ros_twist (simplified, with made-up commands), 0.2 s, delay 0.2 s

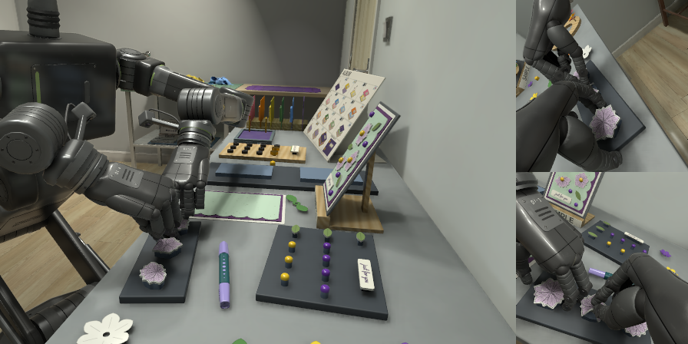R 566 -148 54, -5 37 -93, 85 50 16, 0, tips 10 36 124, 19 43 123, 7 44 68, -10 41 61, -22 40 55. L 524 -77 24, 3 -5 -100, -42 90 -6, 66, tips 15 -6 125, 24 -88 125, 6 -86 125, -10 -40 66, -22 -39 59. Base. Camera 956 -508 325, -50 80 -32, 84 54 3

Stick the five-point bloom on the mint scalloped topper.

right_twist: {linear: {x: 0.000, y: 0.000, z: 0.002}, angular: {x: 0.00, y: 0.00, z: 0.00}}
right_gripper: {position: 0.000}
right_thumb: {thumb_x: 0.000, thumb_y: 0.000, thumb_z: 0.000}
right_index: {index_x: 0.000, index_y: 0.000, index_z: 0.000}
right_middle: {middle_x: 0.000, middle_y: 0.000, middle_z: 0.000}
right_ring: {ring_x: 0.000, ring_y: 0.000, ring_z: 0.000}
right_little: {little_x: 0.000, little_y: 0.000, little_z: 0.000}
left_twist: {linear: {x: 0.000, y: 0.000, z: 0.000}, angular: {x: 0.00, y: 0.00, z: 0.00}}
left_gripper: {position: 0.066}
left_thumb: {thumb_x: 0.000, thumb_y: 0.000, thumb_z: 0.000}
left_index: {index_x: 0.000, index_y: 0.000, index_z: 0.000}
left_middle: {middle_x: 0.000, middle_y: 0.000, middle_z: 0.000}
left_ring: {ring_x: 0.000, ring_y: 0.000, ring_z: 0.000}
left_little: {little_x: 0.000, little_y: 0.000, little_z: 0.000}
cmd_vel: {linear: {x: 0.000, y: 0.000}, angular: {z: 0.00}}
